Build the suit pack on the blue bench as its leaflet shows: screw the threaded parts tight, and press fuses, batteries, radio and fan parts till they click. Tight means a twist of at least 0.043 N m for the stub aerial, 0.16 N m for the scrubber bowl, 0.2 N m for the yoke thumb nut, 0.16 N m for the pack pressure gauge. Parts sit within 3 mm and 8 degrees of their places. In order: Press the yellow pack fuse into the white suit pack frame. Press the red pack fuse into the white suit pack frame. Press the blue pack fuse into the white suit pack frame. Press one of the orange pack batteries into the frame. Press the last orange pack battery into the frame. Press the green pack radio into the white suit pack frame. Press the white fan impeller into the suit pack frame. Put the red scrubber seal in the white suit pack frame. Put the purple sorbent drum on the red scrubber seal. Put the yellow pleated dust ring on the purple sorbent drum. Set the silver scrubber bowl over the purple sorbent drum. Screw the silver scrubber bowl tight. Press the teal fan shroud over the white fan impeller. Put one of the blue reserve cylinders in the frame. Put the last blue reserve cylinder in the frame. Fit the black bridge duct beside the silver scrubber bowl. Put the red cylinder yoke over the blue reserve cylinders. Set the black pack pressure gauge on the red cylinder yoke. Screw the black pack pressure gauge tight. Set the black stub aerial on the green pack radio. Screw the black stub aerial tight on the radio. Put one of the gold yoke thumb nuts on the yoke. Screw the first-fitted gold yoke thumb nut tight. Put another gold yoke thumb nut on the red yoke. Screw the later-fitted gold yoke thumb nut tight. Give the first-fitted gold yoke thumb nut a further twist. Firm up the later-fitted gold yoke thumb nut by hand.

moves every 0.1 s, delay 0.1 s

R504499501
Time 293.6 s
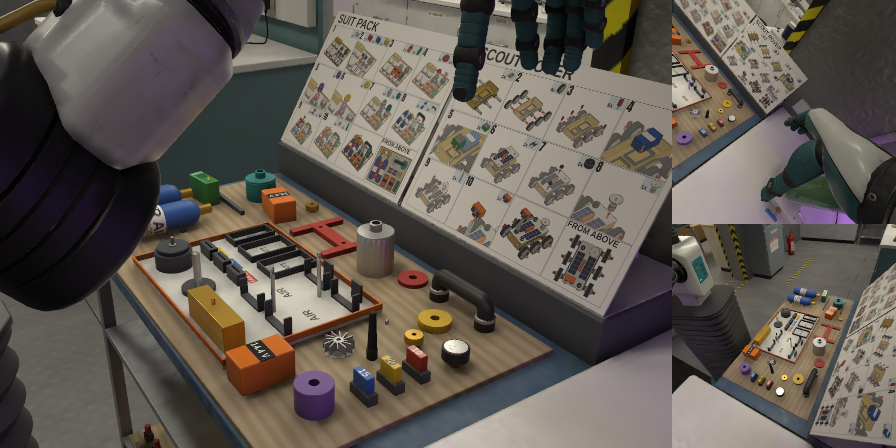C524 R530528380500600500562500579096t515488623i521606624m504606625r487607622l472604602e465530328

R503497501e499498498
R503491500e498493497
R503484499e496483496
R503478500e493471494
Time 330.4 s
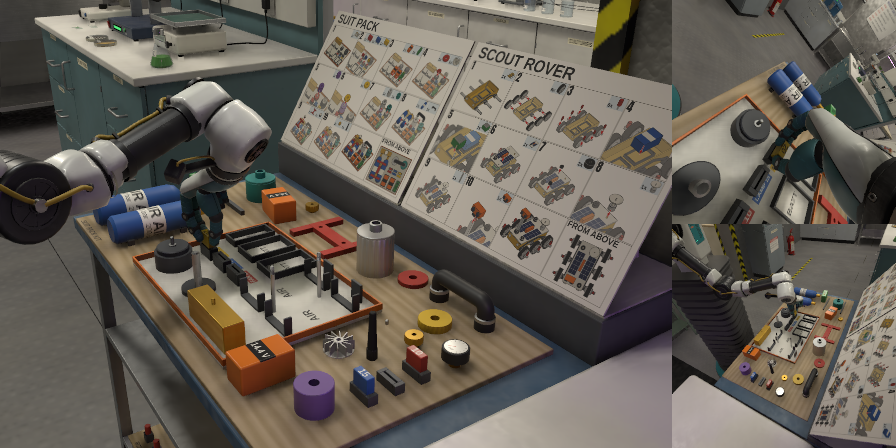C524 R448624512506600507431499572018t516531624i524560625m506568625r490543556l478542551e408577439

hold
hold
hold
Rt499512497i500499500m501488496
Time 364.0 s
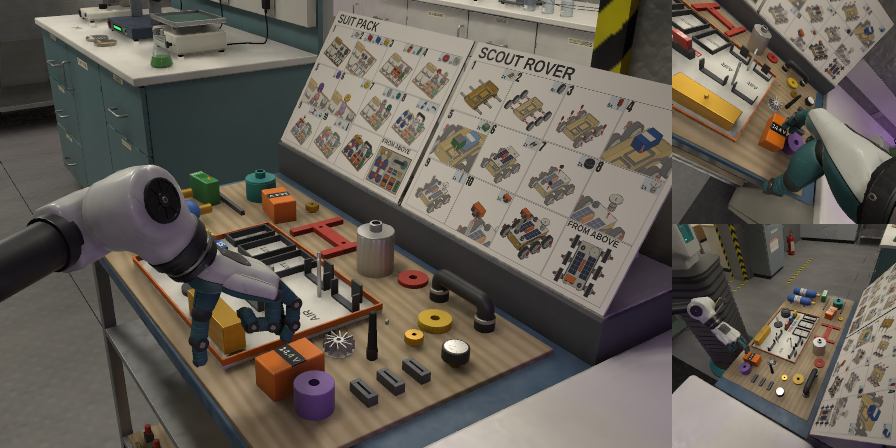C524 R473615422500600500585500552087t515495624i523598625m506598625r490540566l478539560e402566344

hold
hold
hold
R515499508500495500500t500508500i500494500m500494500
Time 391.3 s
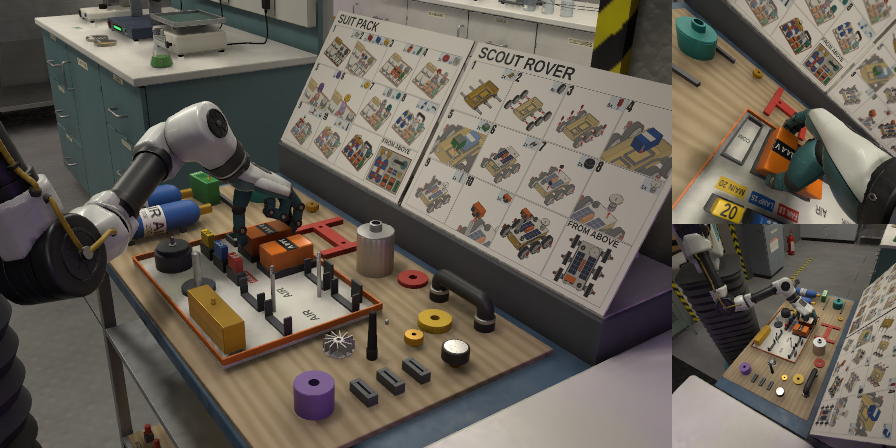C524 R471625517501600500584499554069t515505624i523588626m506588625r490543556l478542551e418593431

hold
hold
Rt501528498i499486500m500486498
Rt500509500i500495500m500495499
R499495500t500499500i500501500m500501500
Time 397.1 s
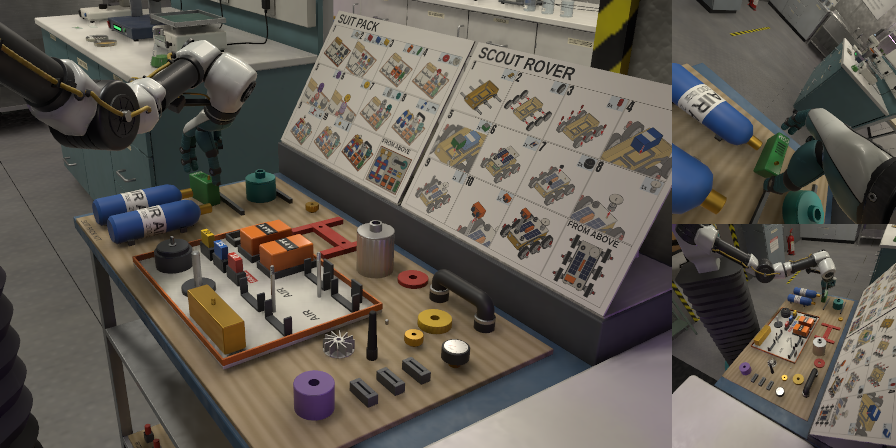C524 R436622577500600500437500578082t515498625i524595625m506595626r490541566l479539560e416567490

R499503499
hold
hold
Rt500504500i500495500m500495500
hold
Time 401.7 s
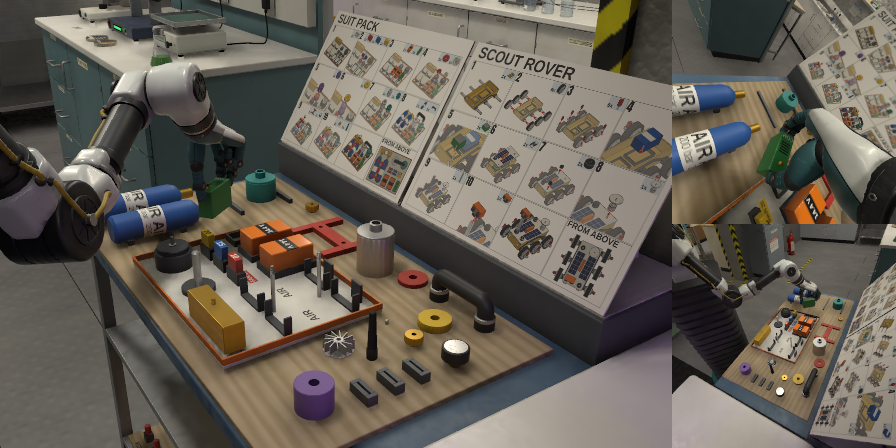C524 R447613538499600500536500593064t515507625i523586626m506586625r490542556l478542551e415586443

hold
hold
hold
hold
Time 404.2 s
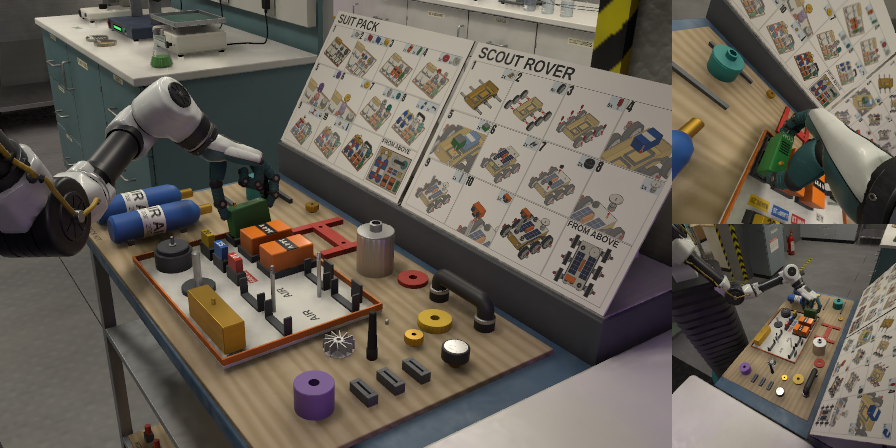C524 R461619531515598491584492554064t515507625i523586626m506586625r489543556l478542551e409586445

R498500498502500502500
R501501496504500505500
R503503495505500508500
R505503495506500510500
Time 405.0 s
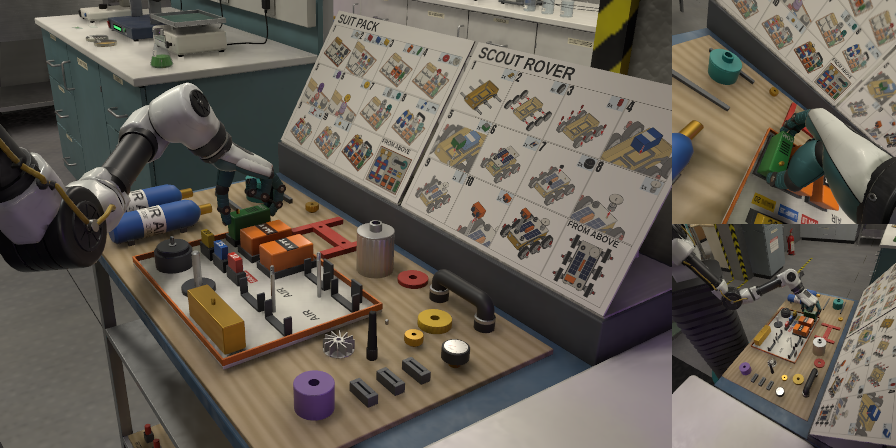C524 R463622529500600501584499554064t514507625i523586626m506586625r489543556l478542551e416588439

hold
R499502499
R500506499
R499508499t504537493
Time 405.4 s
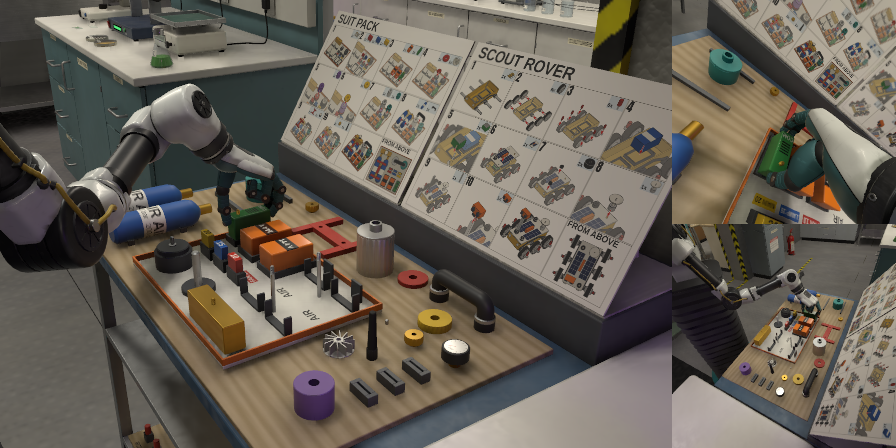C524 R463622530500600502584499554064t514507625i523585626m506586625r489543556l478542551e416588439

R499511498500500500500
R499511498
Rm500483497
hold
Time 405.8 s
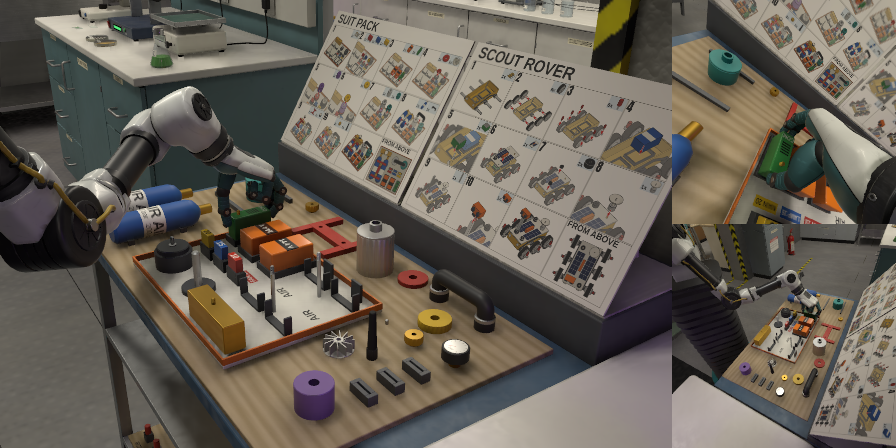C524 R463623530500600503584499554064t514506624i523585625m506585625r489543556l478542551e417588439

hold
R498505497
R498500497
R498497498
R498495498
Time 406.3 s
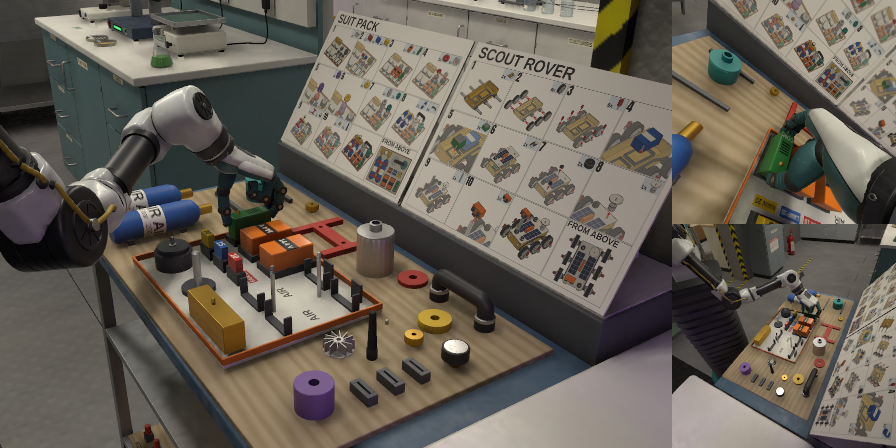C524 R463622530499600502584500554064t515506624i523585626m506585625r489543556l478542551e417588439

R498494498
hold
hold
Rt501519499i499490500m500490499
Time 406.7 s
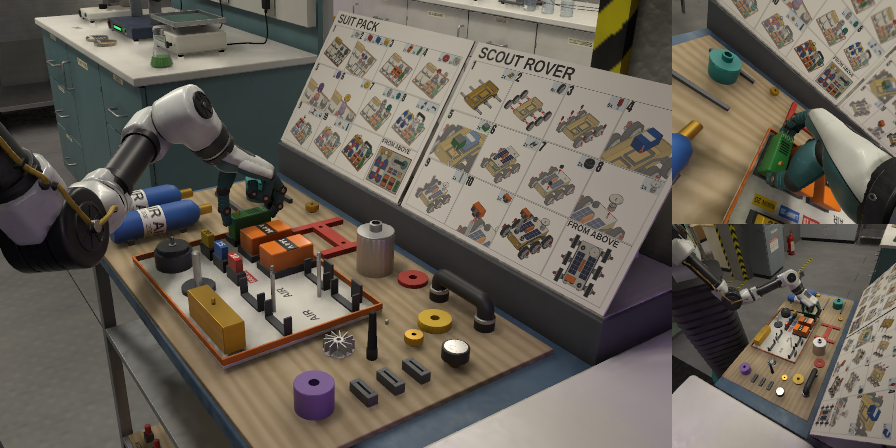C524 R463622529499600502584500554064t515507624i524586626m506586625r489543556l478542551e416588439

Rt500499500i500499500m500499500
Rt500498500i500502500m500502500
Rt500496500i500504500m500504500
R499496499t500491500i500509500m500508500r500499502l500499501
Rt500493500i500509500m500508500r501497503l501497503
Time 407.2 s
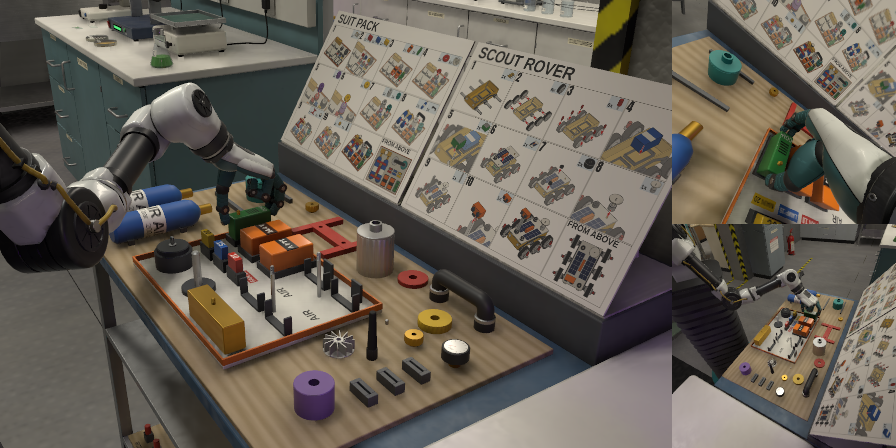C524 R463621529500600502584499554072t515503624i524589626m506590626r489543556l478542551e416588439

Rt500497500i500503500m500504500r500499505l500499504
Rt500501500r500499503l501499503
Rt500502500m500499500r500501505l500501504
Rr500499505l501499504
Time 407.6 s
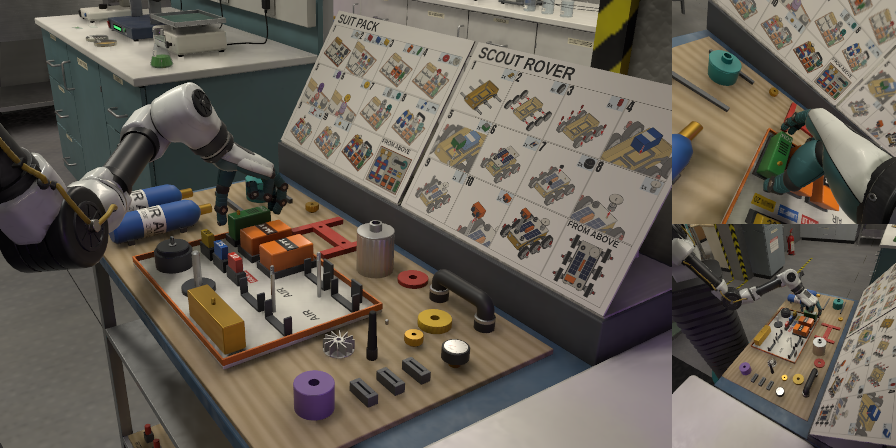C524 R463621529499600502584499554082t515498624i524595626m506595626r490541561l478540555e417588439

Rr500499505l501499504
Rr500500502
R499497499r500500501l500500501
R499493499
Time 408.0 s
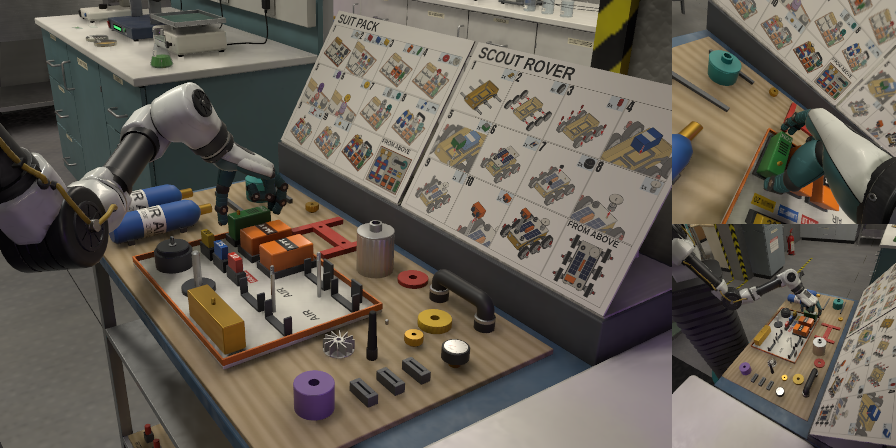C524 R463621529500600502584499554080t515499624i524594626m506595626r490541566l479539559e417588439

R499486499
R499478499
R499479499
R499488499
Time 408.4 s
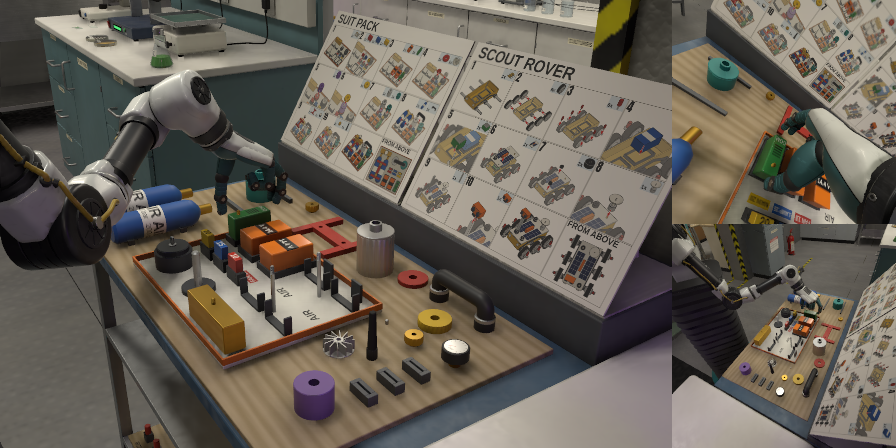C524 R463615529500600502584499554080t515499624i524594626m506595626r490540566l479539559e417587440

hold
hold
R505494494500487500500t500506500i500496500m500495500
R512488488500474499500t500512500i500490500m500489500
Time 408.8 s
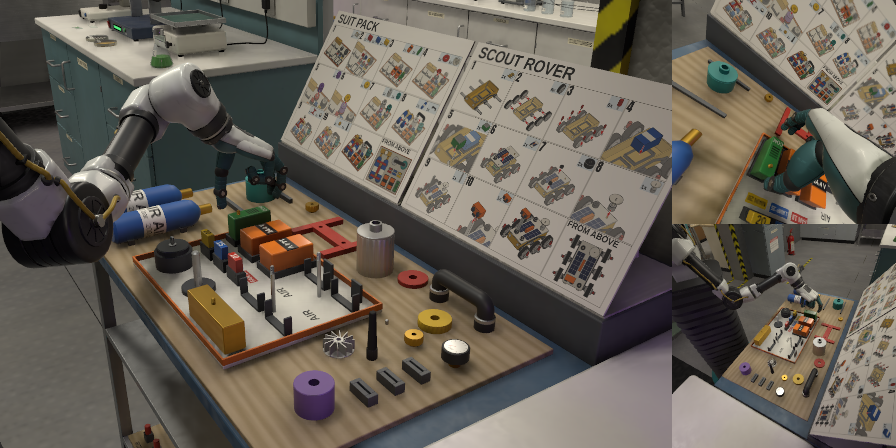C524 R463614529499600502583500555080t515499624i524594626m506595626r490540566l479539559e418587440

R516486485500469499500t500511500i500490500m500488500
R515486486500469500500t500504500i500491500m500495500
R515486486500469500500t500503500i500497500m500496500
R514486486500469500500t500499500i500501500m500499500
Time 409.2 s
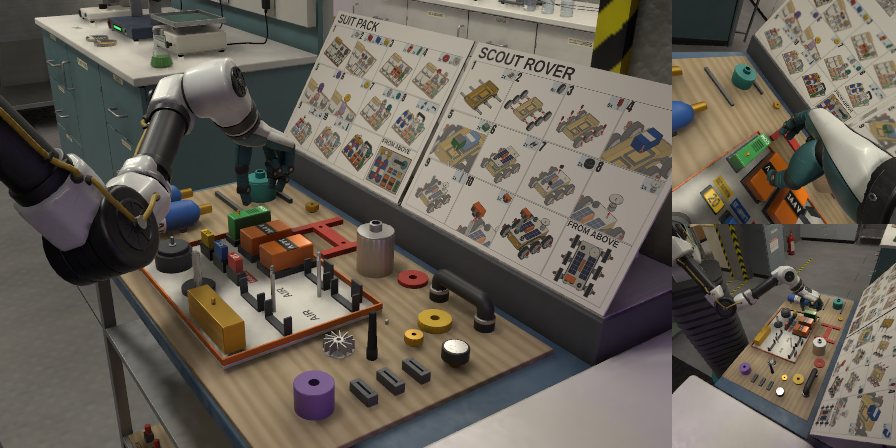C524 R470609524500600501551499586058t515510625i524582626m506584626r490540566l479539559e434585429

R514486485500468500500t500511499i500497499m500493498r500500499l500500499
R514486485500468500500t500502500i500498500m500499500r500500501l501500500
R515486485500468500500t500512499i500494499m500494499r500500499l501500499
R515486485500469501500t500497500i500501500m500502501r500500501l500500501
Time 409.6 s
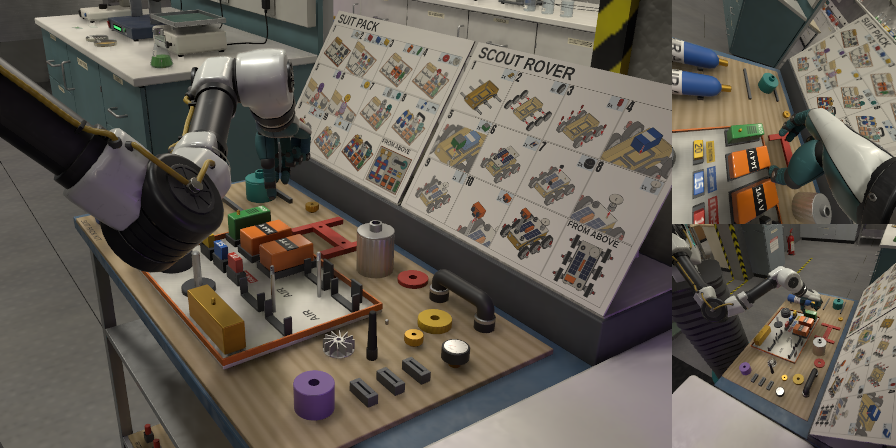C524 R477603517500600500501500600048t515516624i524580625m506579625r490540566l479539559e458569416

R515488483500469501500i500501500
R515490481500469500500
R514493476500469500500m500501500
R513497471500469500500
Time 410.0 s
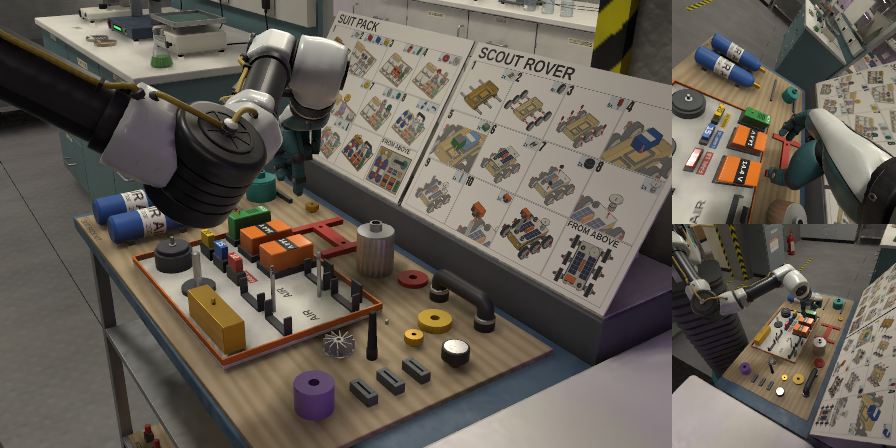C524 R484600510500600500456500590052t515513624i524581625m506581626r490540566l478539560e468556414

R512505462500469501500
R511512455500469501500
R511515451500469500500
R510516449500469500500
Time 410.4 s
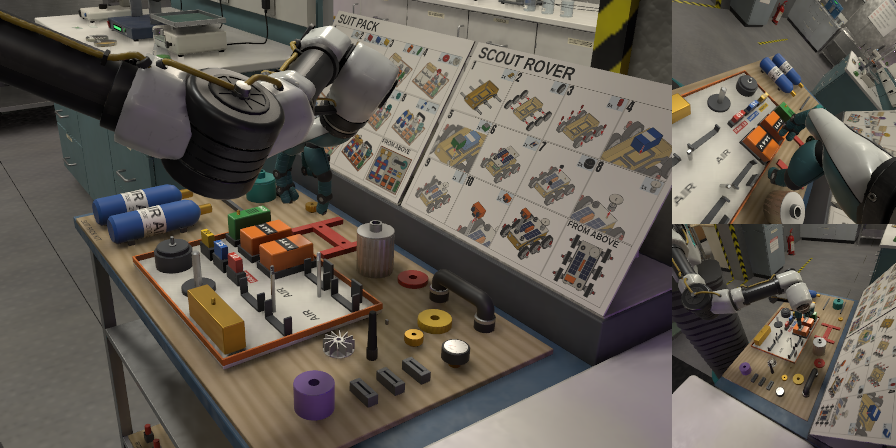C524 R489604495500600500425500566053t515513624i524581625m506581626r490540566l478539560e471550411

R510517449499469500500
R509517449499469500500
R509517448499469500500
R510517448499469500500
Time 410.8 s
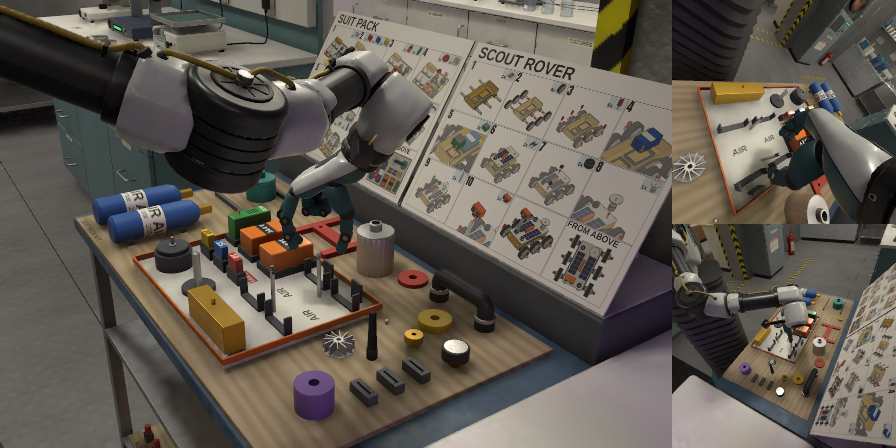C524 R494611475500600501403500525053t515513624i524581625m506581626r490540566l478539560e473547408

R510517448499469500500
R508517451499471500500
R507519457499475499500
R505519467499481499500
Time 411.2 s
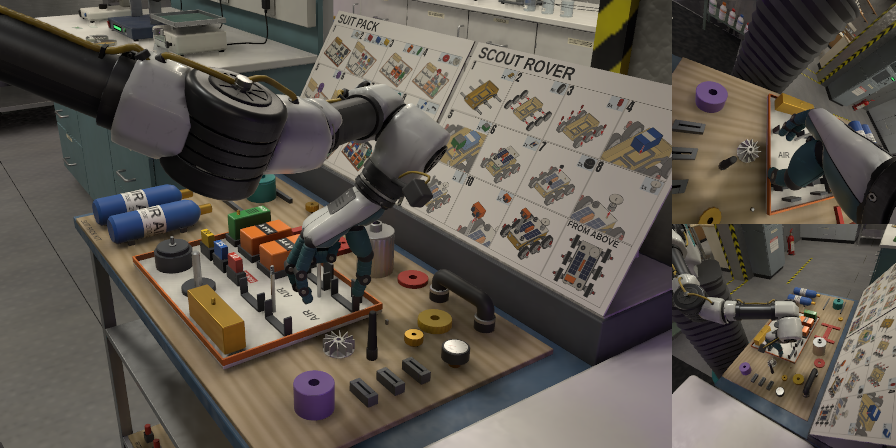C524 R499619455499600501402499482053t515513624i524581625m506581626r490540566l478539560e472548406

R501513481499489499500
R499506492
R498501497
hold
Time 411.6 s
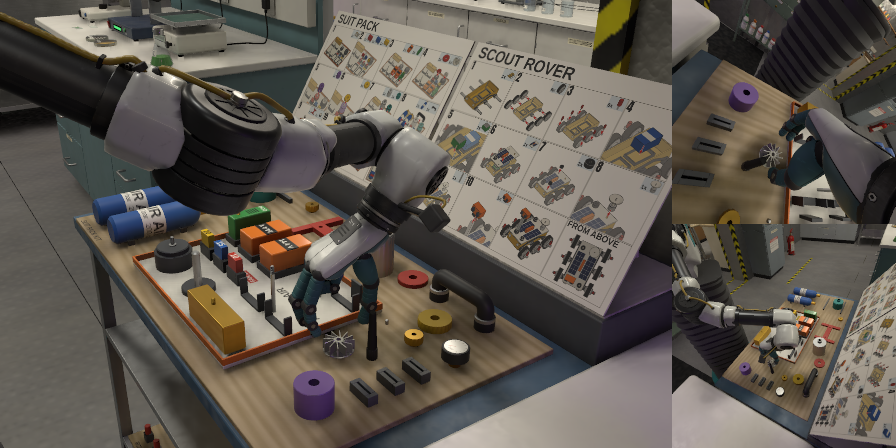C524 R500625449500600500405500469053t515513624i524581625m506581626r490540566l478539560e471551405

hold
R498498498
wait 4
R497498497
hold
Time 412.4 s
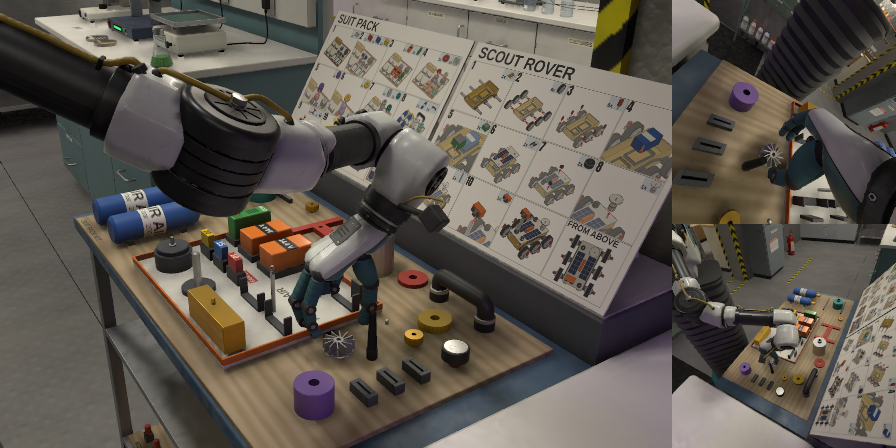C524 R500625449500600500405500469053t515513624i524581625m506581626r490540566l478539560e471552405

R497497498
hold
hold
R498507499
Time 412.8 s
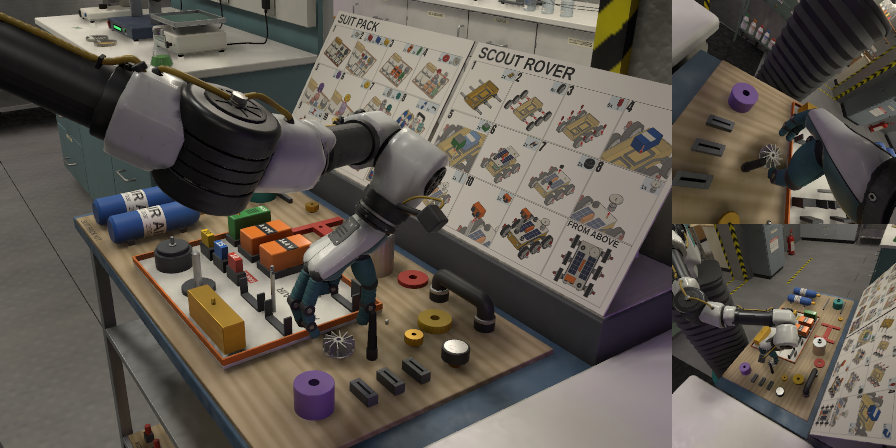C524 R500625448500600500405500469053t515513624i524581625m506581626r490540566l478539560e471551404

R498516500
R497517500
R497512499
R497505498
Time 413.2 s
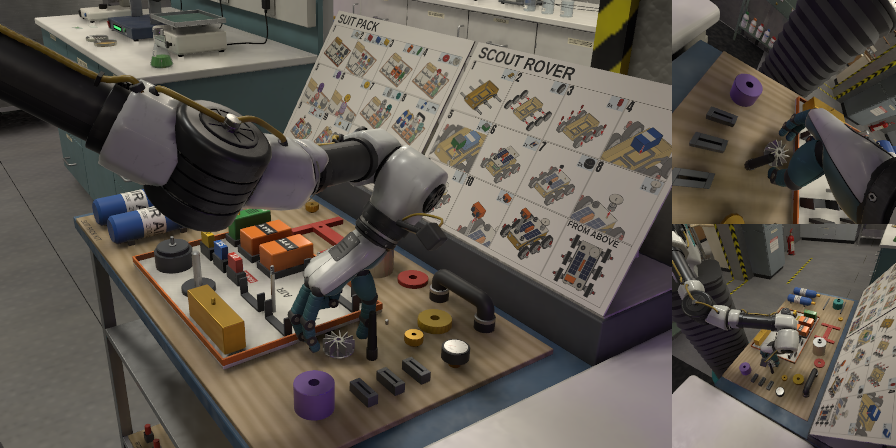C524 R500631449500600500405500469053t515513624i524581625m506581626r490540566l478539560e468557408

hold
hold
Rt500505500i500495500m500495500
hold
Rt500505500i500495500m500495500
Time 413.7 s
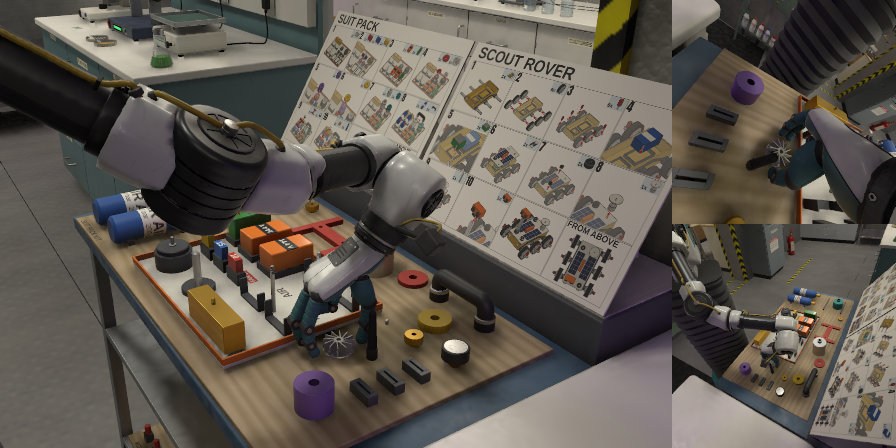C524 R500633449500600500405500469051t515514624i524580626m506580626r490540566l478539560e467558409

Rt500504500i500495500m500495500
Rt500504500i500495500m500495500
Rt500504500i500495500m500494500
Rt500499500i500499500m500494500
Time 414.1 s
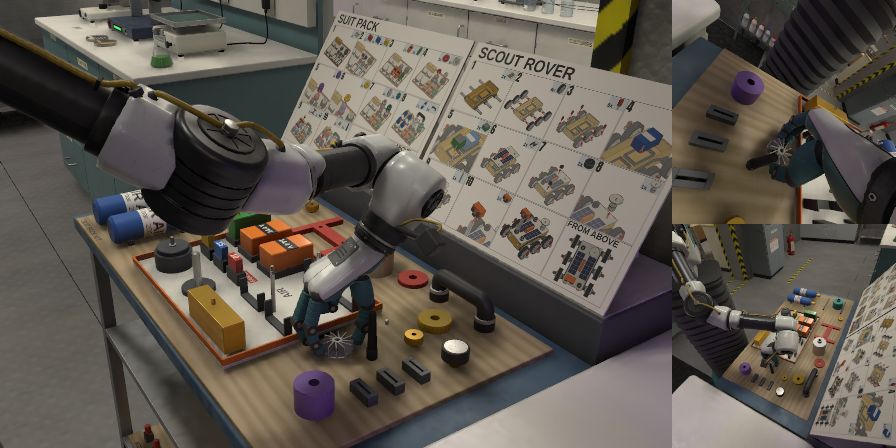C524 R500633449500600500405500469038t515520624i524573626m506572626r490540566l478539560e467558409

Rt500501500i500499500m500499500
Rt501515497i499493498m500494497r500500498l501500499
Rt502530492i499486496m500489495r500500497l501500497
Rt502528492
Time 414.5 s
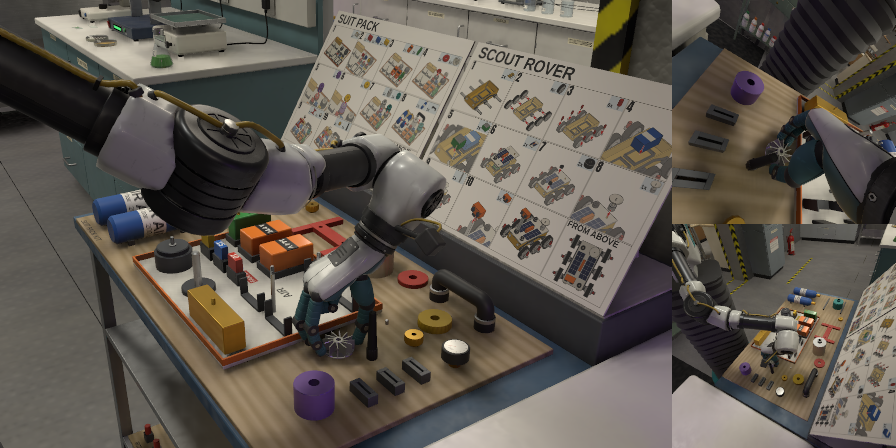C524 R500632449500600500405500469036t515520624i524571625m506570625r490540566l479539560e467558409

Rt502528492i498486497m499487496r500500497l501500497
R498496499t503528492i498485497r500500497l501500497
R498493498t503529491i498485496r500500497
R498486498t503530491i498484496m500486495r500500497l500500498
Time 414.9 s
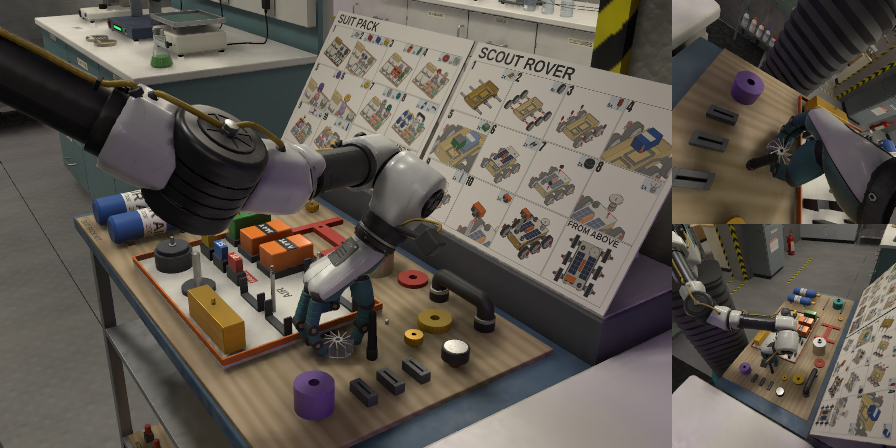C524 R500632449500600500405500469033t515522624i524571625m506569625r490540562l479539556e467558409

R498478498r500500497l500500498
R498478498t504531490i498484495l500501498
R498487498t504532489i498483495r500501498l500501498
Rt504533489m499485494r500501498
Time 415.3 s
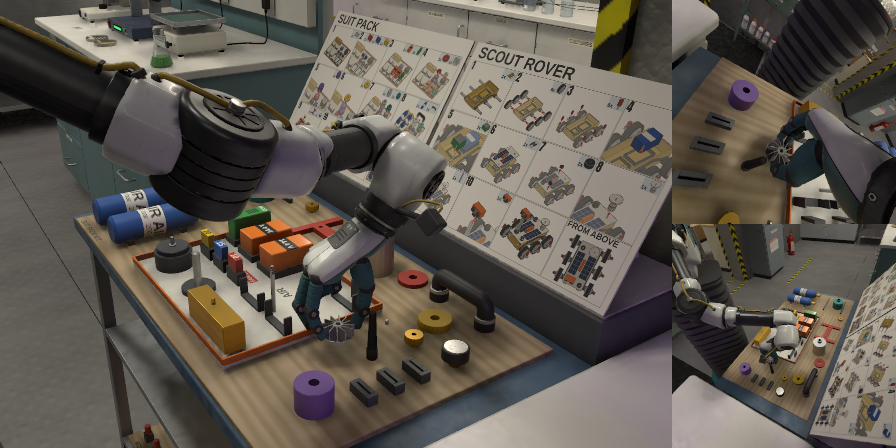C524 R500625449500600500405500469033t515521624i524570625m506569625r490540559l479540553e471551404

Rl500501499
Rt504534488i498482495m499484494r499501499
R494490505500503500500t504535488l500501499
R486475517500509500500t504536487i498481494r500501499l500501499
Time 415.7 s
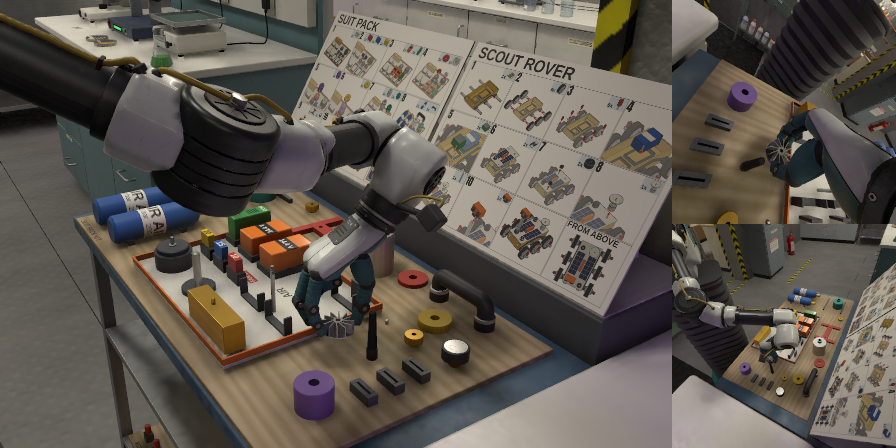C524 R500625449500600500405500470033t515522624i524570625m506569625r490541557l479541551e471551404

R480465526500513500500m500484493r500501499
R478462529500514500500t504537486i497480494m500483493r500502499
R475466530500515500500
R470472531500516500500
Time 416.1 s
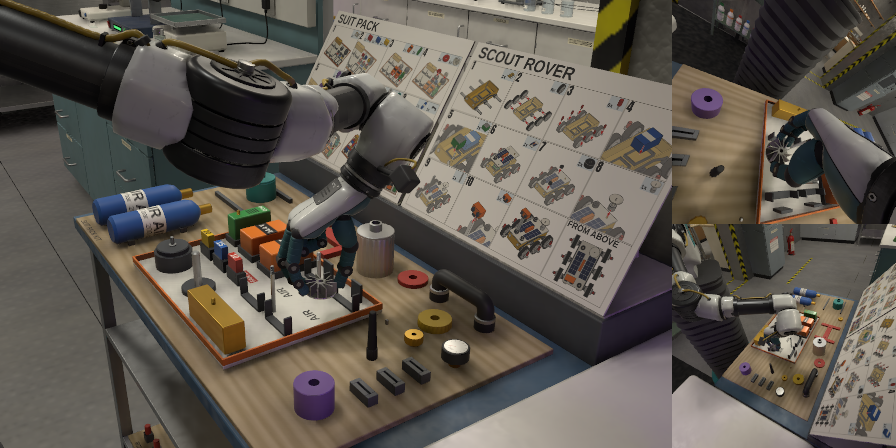C524 R493613459500600499401500484033t515522624i524570625m506569625r490542556l478542551e474543403

R465483531501517500500
R461493531501518500500
R458500530500518500500
R456503530500518499500
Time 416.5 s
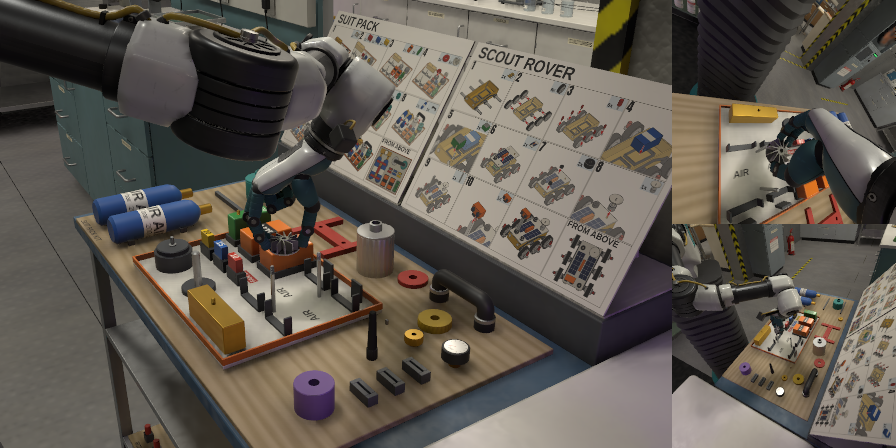C524 R477606474501600499401501512033t515522624i524570625m506569625r490543556l478542551e475541402

R456504530500518499500
R457504529501517499500
R457504529501517499500
R458504530500517499500
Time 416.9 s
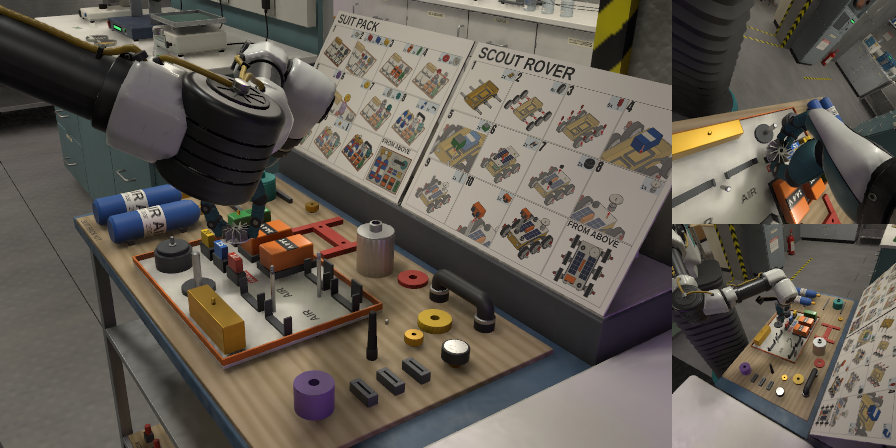C524 R462609486502600497406502534033t515522624i524570625m506569625r490543556l478542551e471550403

R458504529500517499500
R458504529500517499500
R462506526500516499500
R468510521500513499500
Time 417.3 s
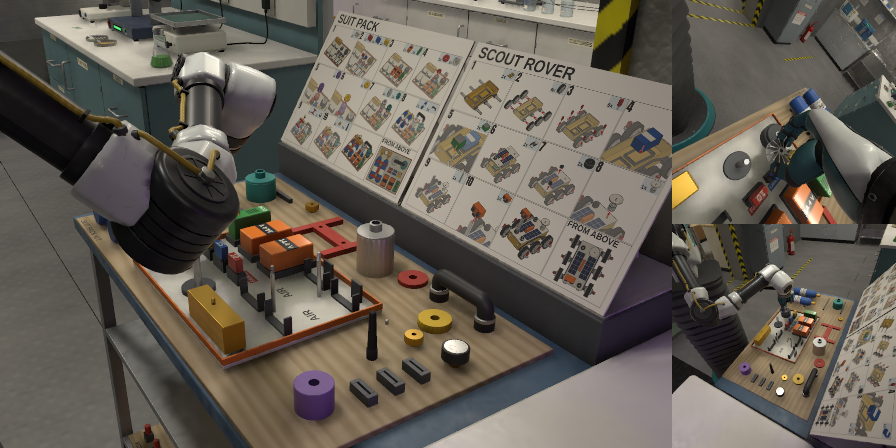C524 R444611499502600496417504556033t515522624i524570625m506569625r490543556l478542551e457571410

R478511514500509499500
R490507505
R498503500
hold
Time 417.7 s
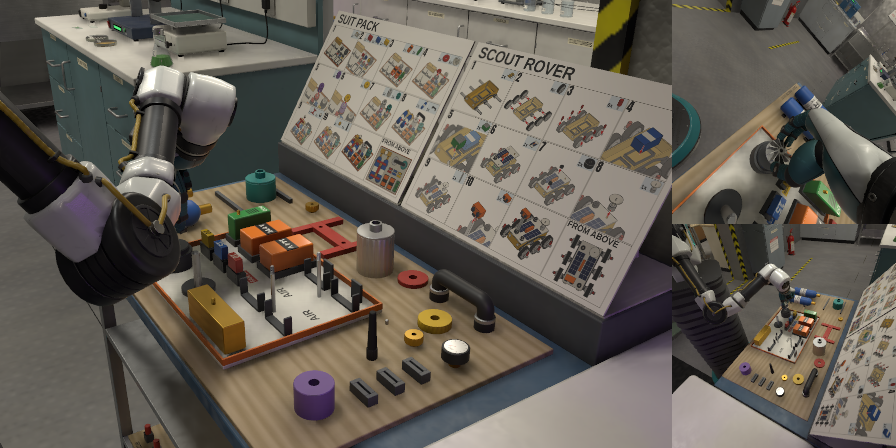C524 R434615505502600495426505567033t515522624i524570625m506569625r490543556l478542551e442583416

hold
R499499499
hold
hold
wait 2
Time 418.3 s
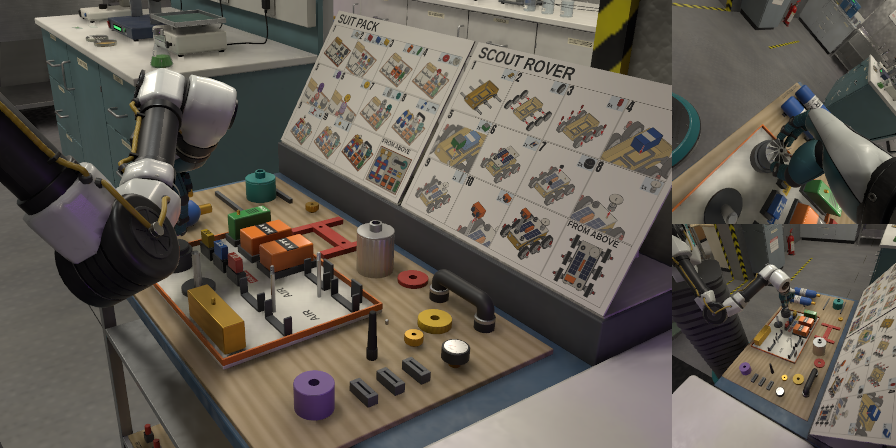C524 R435616505502600496426505567033t515522624i524570625m506569625r490543556l478542551e442583416

hold
R500499500
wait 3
R500500499
R500502499501500499500
